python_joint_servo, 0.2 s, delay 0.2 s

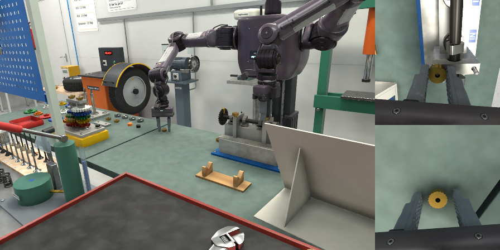R joints 96 92 -128 107 -59 -9 -108, 321 -458 875, 1 0 -100, 50 -86 0, 42. L joints 127 29 -128 124 -58 16 -98, 386 119 1048, 0 1 -100, -99 12 0, 23. Torso joints 815. Base. Camera 1321 496 1360, -74 -59 -32, -61 79 -5
right.servo_j([1.680, 1.598, -2.230, 1.862, -1.030, -0.152, -1.877])
right.gripper.move(0.042)
left.servo_j([2.224, 0.510, -2.241, 2.169, -1.008, 0.288, -1.711])
left.gripper.move(0.023)
torso.move(0.815)
base.move(0.000, 0.000, 0.000)

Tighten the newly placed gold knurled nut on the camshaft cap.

right.servo_j([1.680, 1.597, -2.230, 1.861, -1.029, -0.151, -1.877])
left.servo_j([2.245, 0.495, -2.267, 2.171, -0.976, 0.297, -2.635])
left.gripper.move(0.000)
